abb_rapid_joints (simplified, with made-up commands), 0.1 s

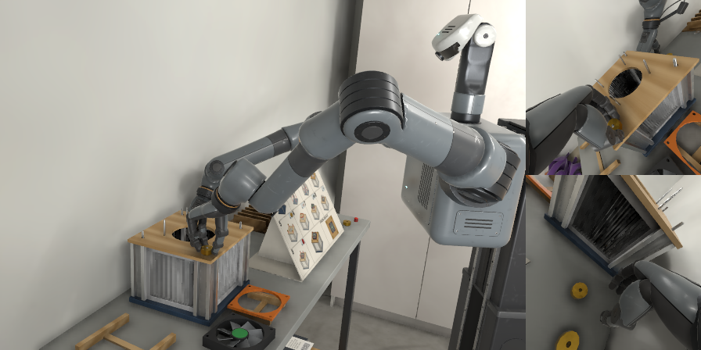R joints 65 56 -82 62 123 -43 -66, 670 -308 47, 8 -11 -99, 42 90 -7, 43, tips 17 17 124, 26 77 125, 6 77 124, -13 40 67. L joints 112 50 -127 108 58 -18 72, 602 26 194, 0 0 -100, -80 59 0, 20, tips 18 -28 123, 25 -63 124, 6 -66 125, -13 -42 57. Torso joints 746. Base. Camera 502 1084 697, -1 -96 -29, -100 0 6
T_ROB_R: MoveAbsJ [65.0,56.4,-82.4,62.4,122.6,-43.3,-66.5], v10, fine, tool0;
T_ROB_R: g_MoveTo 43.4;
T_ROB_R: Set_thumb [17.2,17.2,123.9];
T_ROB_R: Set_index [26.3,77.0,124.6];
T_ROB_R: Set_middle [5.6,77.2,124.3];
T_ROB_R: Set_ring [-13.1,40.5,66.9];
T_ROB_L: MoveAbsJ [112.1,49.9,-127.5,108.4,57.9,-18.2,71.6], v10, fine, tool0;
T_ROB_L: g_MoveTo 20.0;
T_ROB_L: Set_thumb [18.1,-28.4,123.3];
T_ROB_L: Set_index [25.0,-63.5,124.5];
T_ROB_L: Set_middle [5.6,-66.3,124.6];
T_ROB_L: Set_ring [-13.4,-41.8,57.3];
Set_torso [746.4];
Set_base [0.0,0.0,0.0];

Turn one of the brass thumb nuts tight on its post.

T_ROB_R: MoveAbsJ [65.1,56.3,-82.4,62.2,122.5,-43.3,-66.5], v10, fine, tool0;
T_ROB_R: g_MoveTo 43.7;
T_ROB_R: Set_thumb [17.3,16.9,123.9];
T_ROB_R: Set_index [26.5,76.9,125.1];
T_ROB_R: Set_middle [5.6,76.7,124.5];
T_ROB_R: Set_ring [-13.2,40.6,66.7];
T_ROB_L: MoveAbsJ [111.8,50.0,-126.9,108.1,57.7,-19.7,73.2], v30, fine, tool0;
T_ROB_L: g_MoveTo 6.4;
T_ROB_L: Set_thumb [17.6,-29.4,123.3];
T_ROB_L: Set_ring [-13.3,-41.5,57.4];
